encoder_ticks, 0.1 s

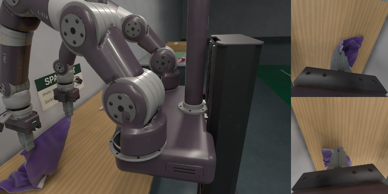R joints -9 40 6 104 -3 24 -84, 489 -122 1027, 11 0 -99, -99 -10 -11, 4. L joints -10 32 18 100 -2 23 -82, 479 120 1029, 12 -1 -99, 99 -7 12, 3. Torso joints 835. Base. Camera -49 523 1401, 24 -89 -38, -97 -24 -5
1941,2501,2113,3233,2019,2317,1089,4,1936,2411,2253,3184,2022,2311,1112,3,835,0,0,2048

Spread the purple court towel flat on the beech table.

1940,2424,2114,3290,2008,2304,1117,2,1930,2338,2250,3234,2008,2308,1142,2,835,0,0,2048
